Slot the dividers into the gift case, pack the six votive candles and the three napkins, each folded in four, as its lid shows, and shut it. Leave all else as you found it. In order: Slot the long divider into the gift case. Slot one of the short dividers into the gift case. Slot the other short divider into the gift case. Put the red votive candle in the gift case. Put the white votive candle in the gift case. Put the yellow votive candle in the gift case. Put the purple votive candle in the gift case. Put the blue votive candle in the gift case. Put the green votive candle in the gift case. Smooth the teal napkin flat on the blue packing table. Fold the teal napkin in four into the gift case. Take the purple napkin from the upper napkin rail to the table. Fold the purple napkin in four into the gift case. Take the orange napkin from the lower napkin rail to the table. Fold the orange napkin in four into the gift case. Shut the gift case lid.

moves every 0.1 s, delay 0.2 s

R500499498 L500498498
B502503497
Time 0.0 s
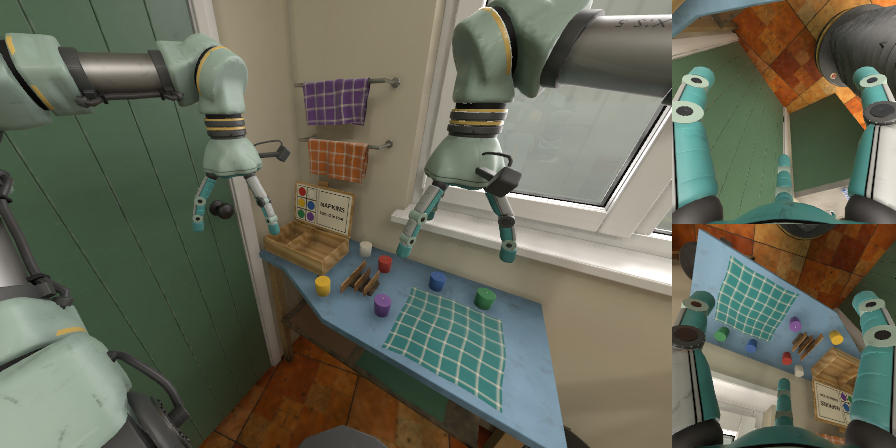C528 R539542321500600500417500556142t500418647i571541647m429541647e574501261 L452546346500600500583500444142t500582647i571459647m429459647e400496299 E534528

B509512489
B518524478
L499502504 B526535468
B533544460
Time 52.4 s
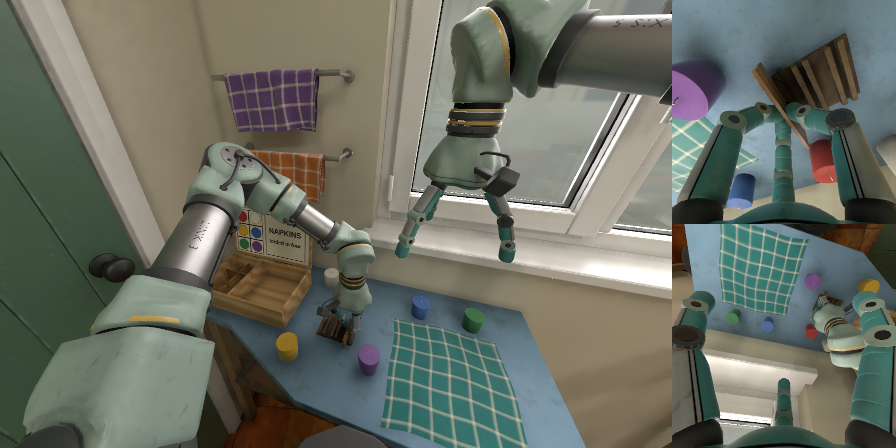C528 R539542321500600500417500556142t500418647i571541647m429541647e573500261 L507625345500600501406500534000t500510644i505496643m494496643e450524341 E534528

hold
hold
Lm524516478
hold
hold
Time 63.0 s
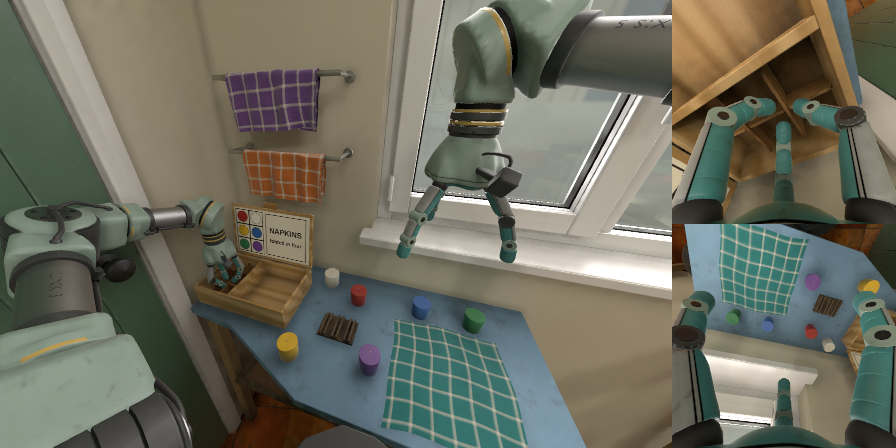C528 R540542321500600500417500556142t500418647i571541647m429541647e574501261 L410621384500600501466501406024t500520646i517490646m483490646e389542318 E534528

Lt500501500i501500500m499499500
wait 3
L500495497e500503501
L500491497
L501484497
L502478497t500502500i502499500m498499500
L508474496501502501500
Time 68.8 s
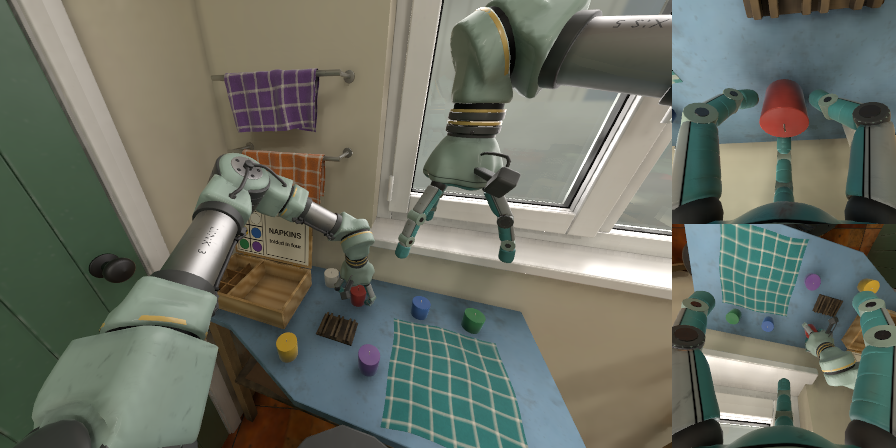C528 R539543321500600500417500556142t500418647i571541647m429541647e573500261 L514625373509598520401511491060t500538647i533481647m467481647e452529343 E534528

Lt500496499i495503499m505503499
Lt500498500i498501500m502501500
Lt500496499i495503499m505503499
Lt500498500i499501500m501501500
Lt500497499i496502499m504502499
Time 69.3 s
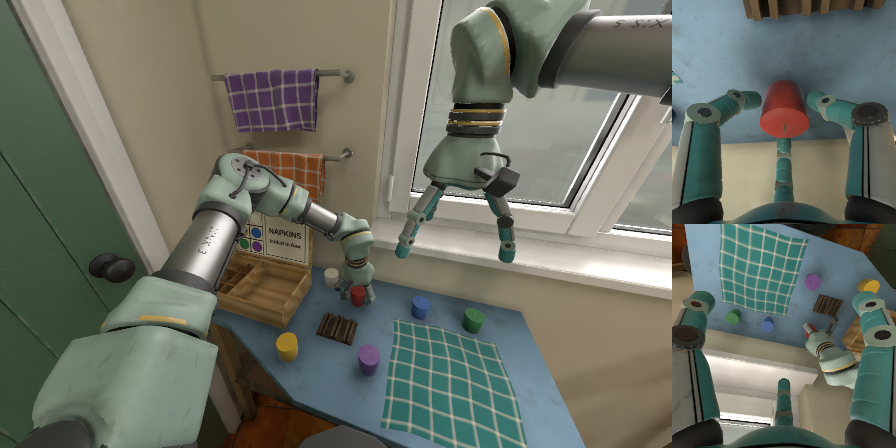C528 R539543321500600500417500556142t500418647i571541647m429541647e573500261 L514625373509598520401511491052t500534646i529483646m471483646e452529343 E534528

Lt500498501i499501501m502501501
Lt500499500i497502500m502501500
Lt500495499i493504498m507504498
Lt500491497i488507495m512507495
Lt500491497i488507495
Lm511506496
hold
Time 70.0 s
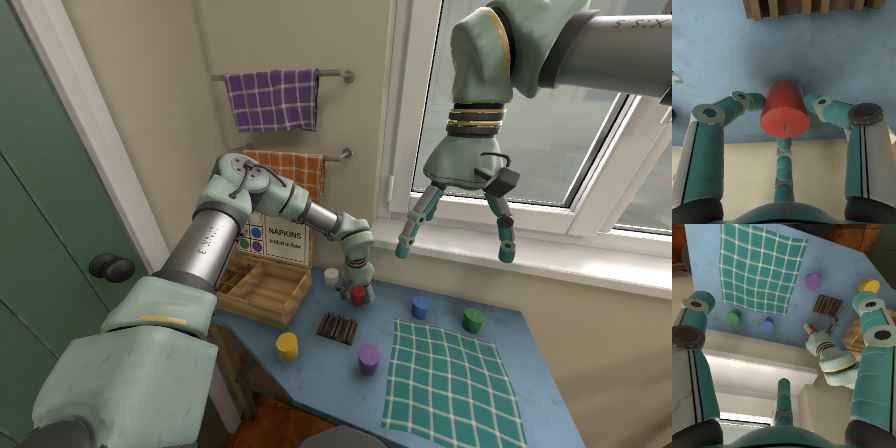C528 R539543321500600500417500556142t500418647i571541647m429541647e573500261 L514625373509598520401511491045t500531646i526485646m474485645e452529343 E534528

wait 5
L501497499
L500494498
L500490498
L499486497
L496482497500499500500
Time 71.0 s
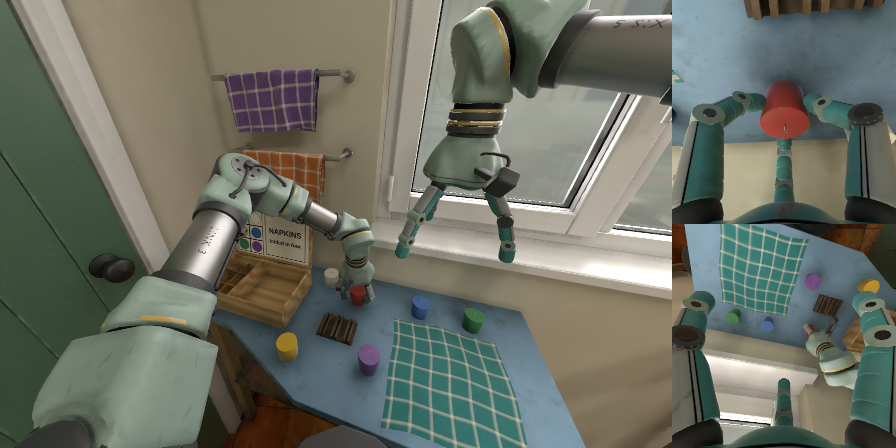C528 R539543321500600500417500556142t500418647i571541647m429541647e573500261 L514624373509598520401511491044t500531646i526485646m474485645e452528343 E534528

L492477497
L485472497499497500500
L479468496499496500500
L471465496498495501500
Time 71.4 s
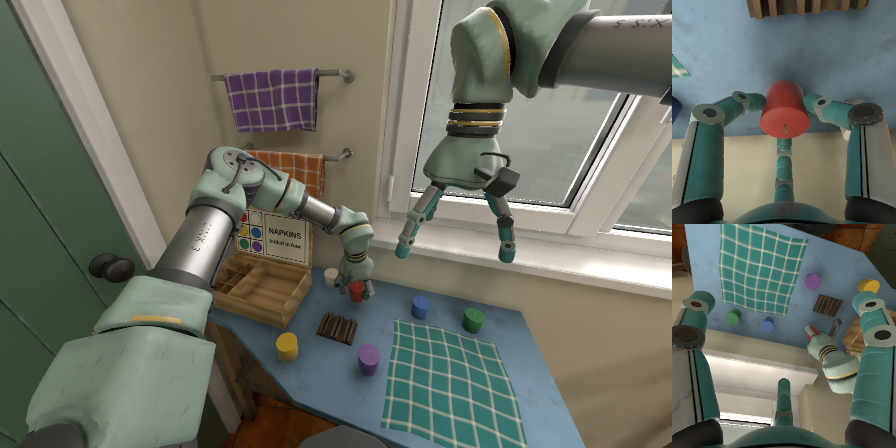C528 R539543321500600500417500556142t500418647i571541647m429541647e573500261 L513619373509598520401511490044t500531646i526485646m474485645e450526342 E534528

L466464498498494501500
L460468500498492501500
L454473504499489500500
L448481508499487500500e458499489
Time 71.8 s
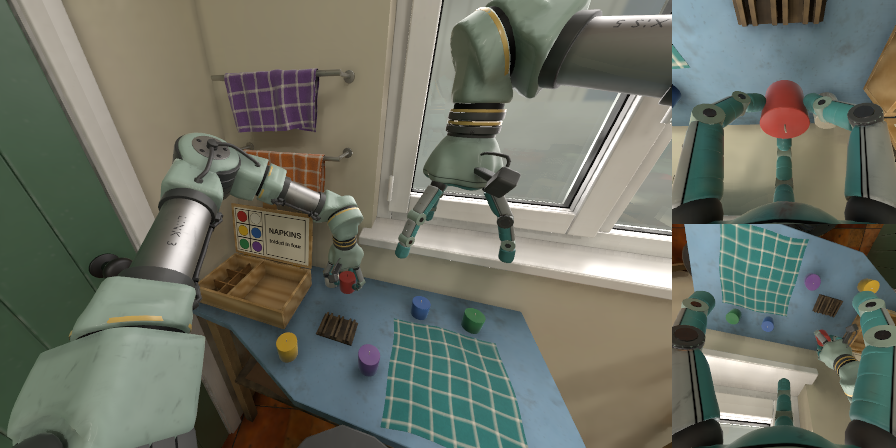C528 R539543321500600500417500556142t500418647i571541647m429541647e573500261 L502608372508598518402511484044t500531646i526485646m474485645e439519338 E534528

L443487512499485500500e457505489
L439493515499483500500
L437496517500482501500
L436497518500481501500
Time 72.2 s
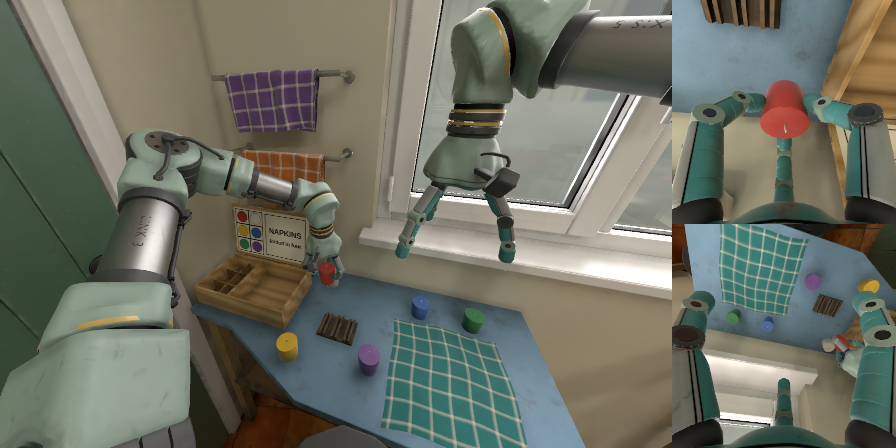C528 R539543321500600500417500556142t500418647i571541647m429541647e574501261 L488604375506598518405511471044t500531646i526485646m474485645e428518335 E534528

L436498518500481501500
L435498519500481500500
L435498519500481500500
L435498519501481501500e470516488
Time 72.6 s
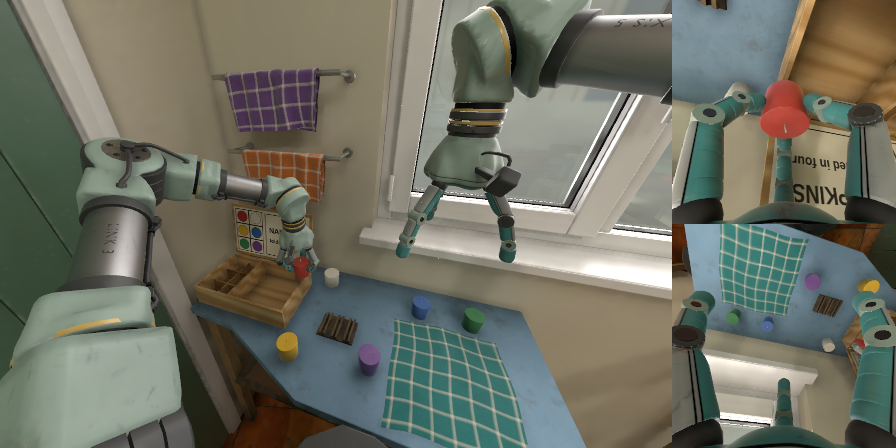C528 R539542321500600500417500556142t500418647i571541647m429541647e574500261 L468603381502598519412510453044t500531646i526485646m474485645e415521330 E534528

L435498519501481501500
L435498518500481501500
L435498518500481501500
L437499518500482501500
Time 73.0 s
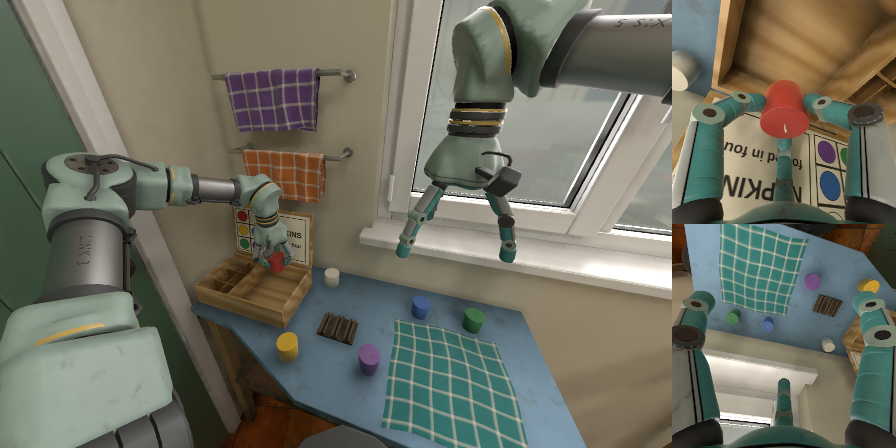C528 R539542321500600500417500556142t500418647i571541647m429541647e574500261 L448603388498598519424511436044t500531646i526485646m474485645e405525326 E534528

L440499519500483501500
L445501519500486500500
L451503520500489500500
L458506520501493501500
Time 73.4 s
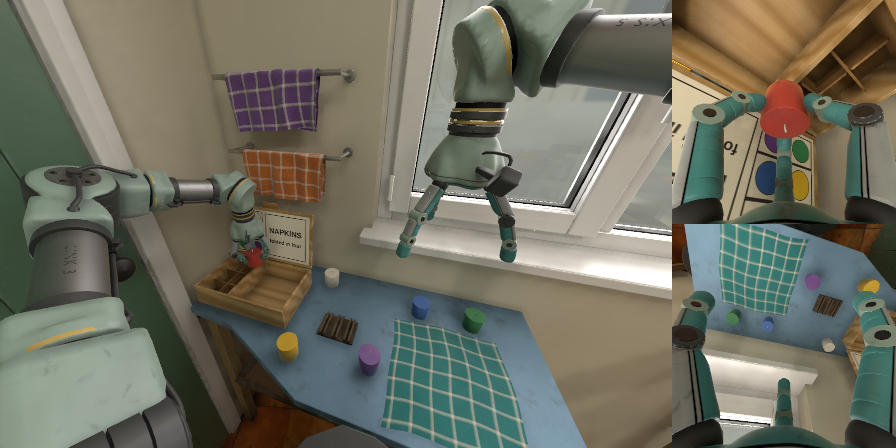C528 R539542321500600500417500556142t500418647i571541647m429541647e574500261 L429603394494598518437510423044t500531646i526485646m474485645e399529323 E534528

L465507520501496501500
L472507519
L478507517
L483505513
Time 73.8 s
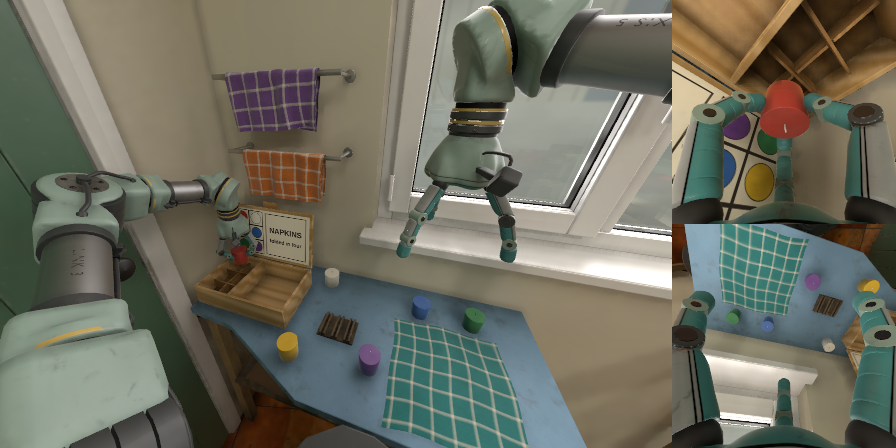C528 R540542321500600500417500556142t500418647i571541647m429541647e574500261 L414606402493598517444510418044t500531646i526485646m474485645e399532325 E534528

L488503508
L493500504t500491497i490507496m510506497
L497499501
hold
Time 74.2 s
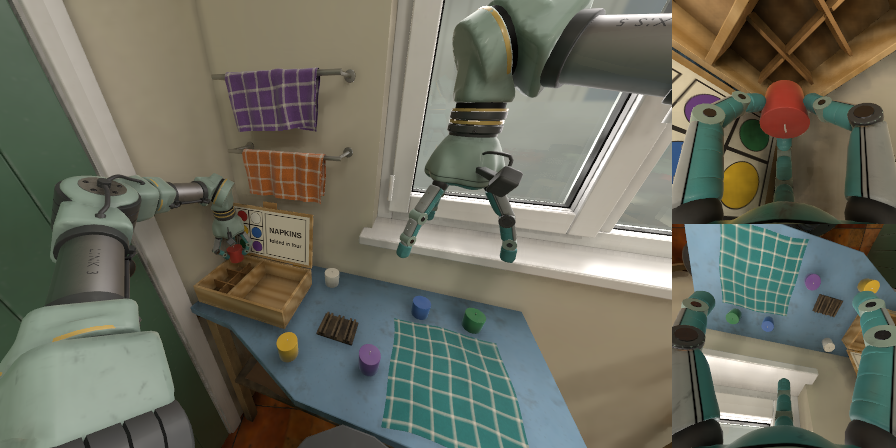C528 R540542321500600500417500556142t500418647i571541647m429541647e574500261 L410608406493598517444510418044t500531646i526485646m474485645e402534327 E534528

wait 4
L501497497
hold
hold
hold
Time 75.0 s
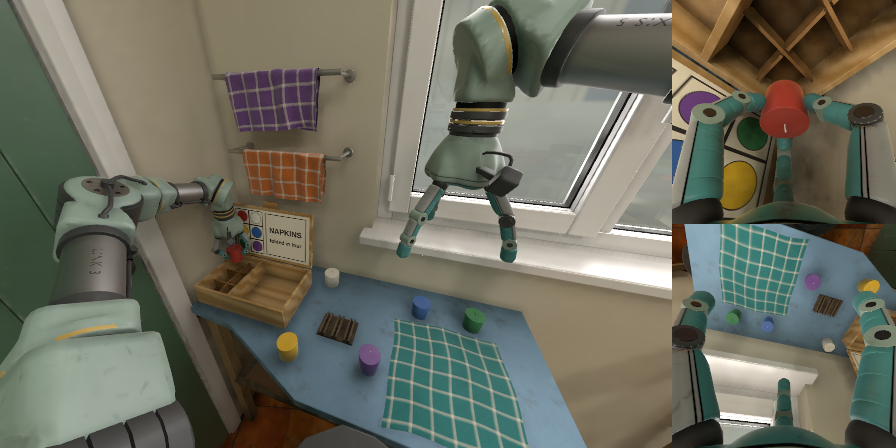C528 R540542321500600500417500556142t500418647i571541647m429541647e574500261 L410608406492598518444510418044t500531646i526486646m474485646e402534327 E534528

L500499497
L500501497501500501500
L500504496
L500507496501500502500
L500510496
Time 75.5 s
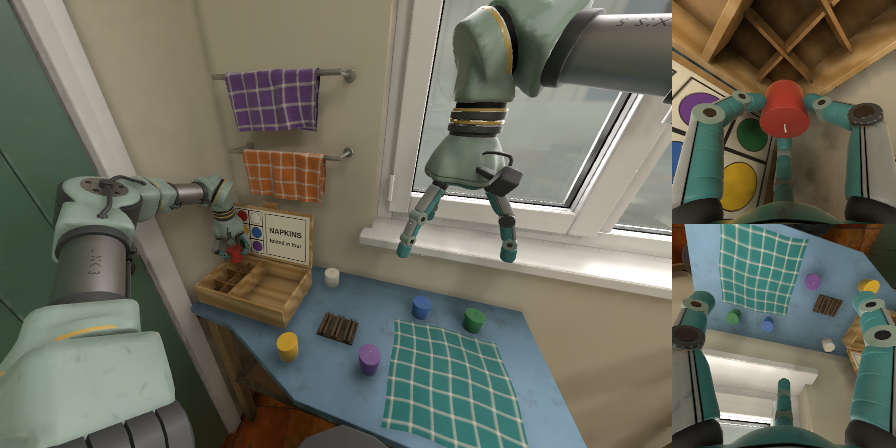C528 R539542321500600500417500556142t500418647i571541647m429541647e574500261 L410609406492598518444510418044t500531646i526486646m474485646e401534327 E534528

L500512497501500501500
L500511498
L500510498
L500508498
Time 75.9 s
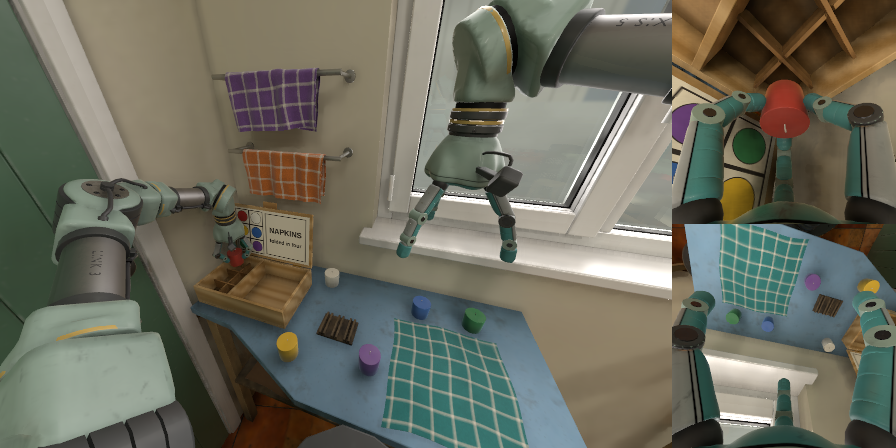C528 R539542321500600500417500556142t500418647i571541647m429541647e574500261 L409612405491598519444510418044t500531646i526486646m474485646e401535327 E534528

L501506498
L501503498
L501502498
hold
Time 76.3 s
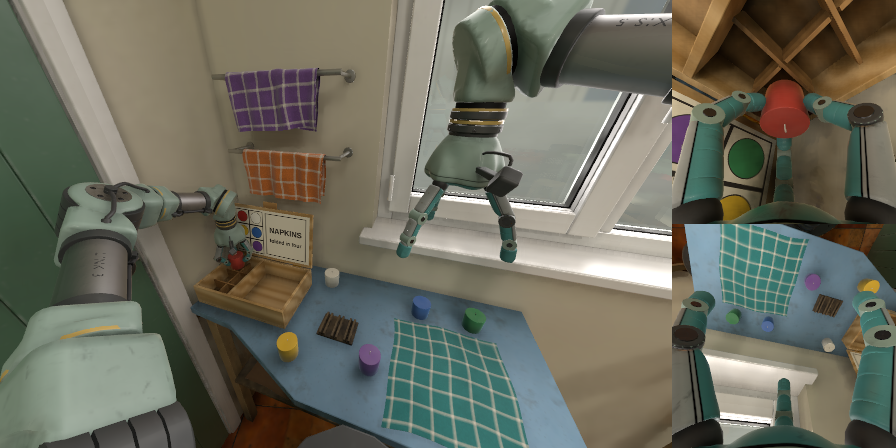C528 R539542321500600500417500556142t500418647i571541647m429541647e574500261 L410616405491598519444511418044t500531646i526486646m474485646e401537327 E534528

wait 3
Lt500492497i490506496m508506497
Li491506497
Lt500496499i495503499m504503499
Lt500499500i500501500m501500500
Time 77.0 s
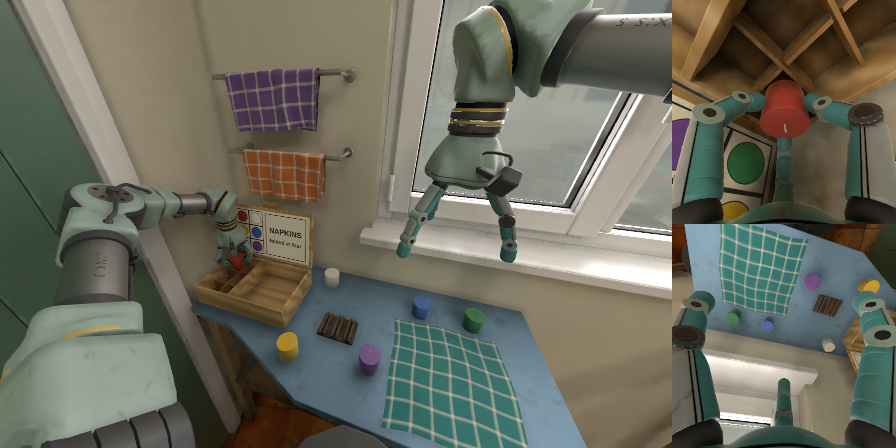C528 R540542321500600500417500556142t500418647i571541647m429541647e574500261 L410616405491598519444511418044t500531646i526486646m474486646e401537328 E534528

Lt500502500i501499500m499499500
Lt500503500i502498500m497498500
hold
hold
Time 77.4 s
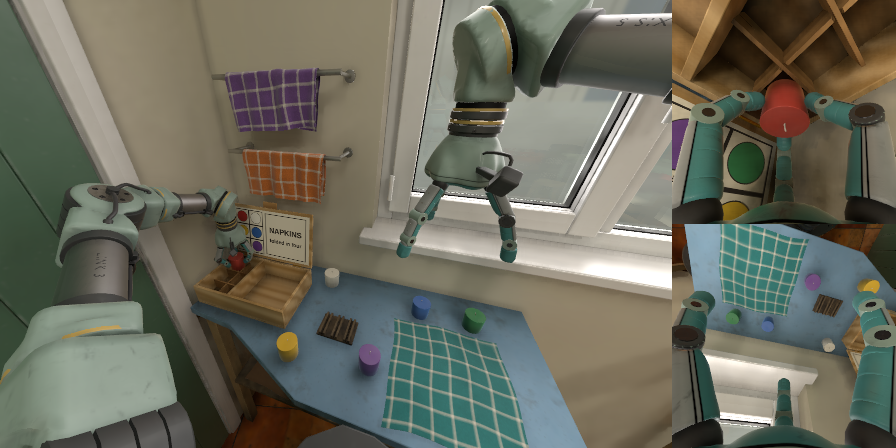C528 R540542321500600500417500556142t500418647i571541647m429541647e574500261 L410616405491598519444511418049t500534646i528484646m473485646e401537328 E534528

Lt500499500
Lt500499500
Lt500501500i502500500m497499500
hold
Lt500501500m496499501
Lm496499501
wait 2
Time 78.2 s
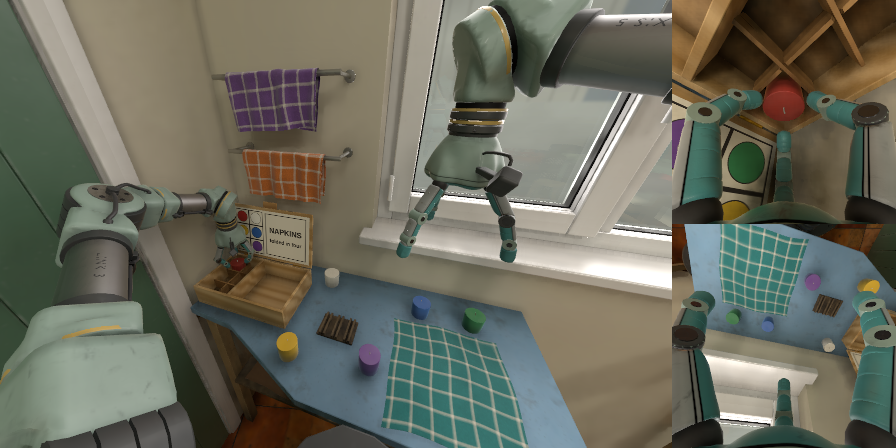C528 R539542321500600500417500556142t500418647i571541647m429541647e574500261 L410616405491598519443511418053t500535646i531484646m471483645e401537328 E534528

L500497497m496498501
L500495497
L501491495m495498501
L502487494t500501500i501499500m499499500
L504483491i501498500e496496496
L508480489t500502500i501498500e495495495
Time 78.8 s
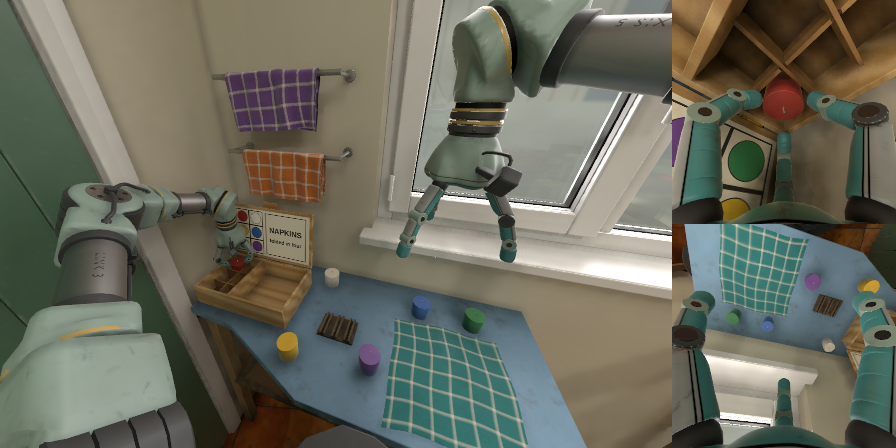C528 R539542321500600500417500556142t500418647i571541647m429541647e574500261 L410615405491598519444511418056t500535646i531484646m467482646e401536327 E534528

L514480486i501499500
L521481482i501499500
L530484478500501500500
L539487475500502500500
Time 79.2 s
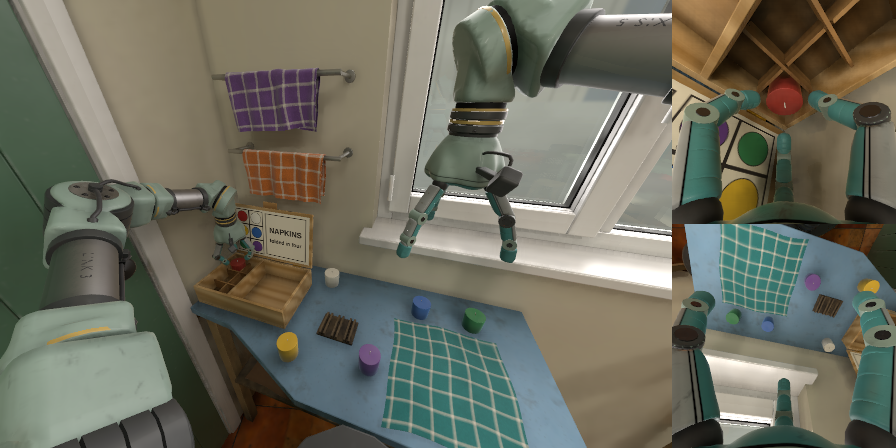C528 R539542321500600500417500556142t500418647i571541647m429541647e574500261 L412611403491598519443511418058t500537646i532482646m467481646e399535325 E534528

L547489475500506500500
L553492476501510500500
L558495478501515500500
L562497481502520500500
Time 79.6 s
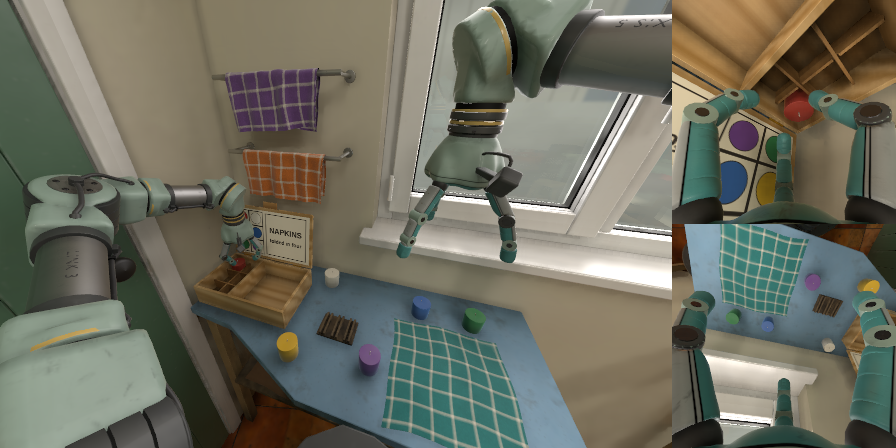C528 R540542321500600500417500556142t500418647i571541647m429541647e574501261 L424606396491598520441511420059t500537646i532481646m467481646e398531323 E534528

L564499482502523500500
L566499484502525500500e523492514
L567500484502525499500
L567500484502525499500
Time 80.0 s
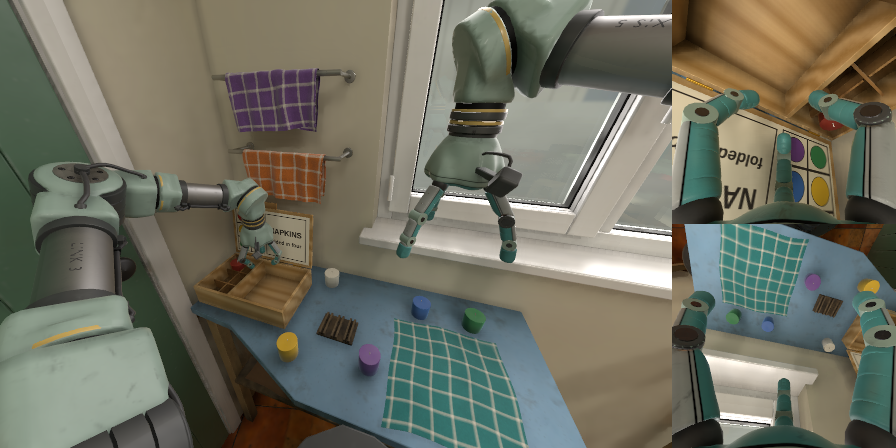C528 R539542321500600500417500556142t500418647i571541647m429541647e574501261 L441606391494597523428512432059t500537646i532481646m467481646e401527324 E534528

L566500485502525499500
L565501486502524499500
L562503490502521499500
L558507496502518499500t500501501m499498501
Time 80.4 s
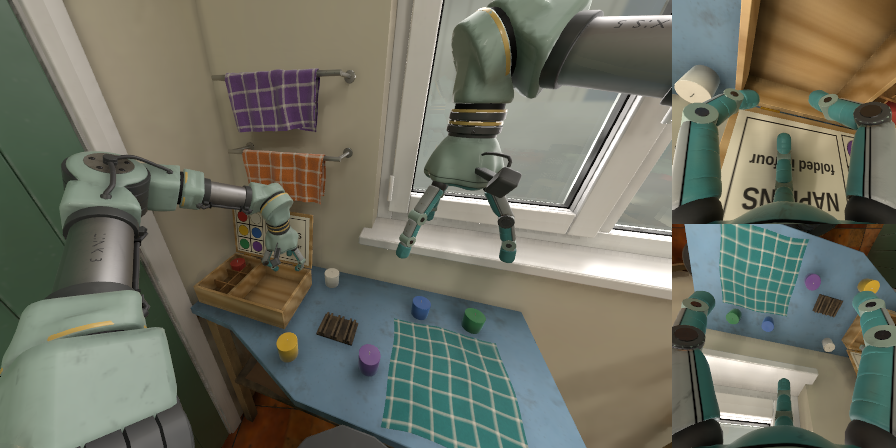C528 R539543321500600500417500556142t500418647i571541647m429541647e574501261 L464607386502597525411513456058t500537646i532481646m468482646e412524330 E534528

L552511503501513500500
L546514509501508500500m498497501
L539517513m499499500
L532518514
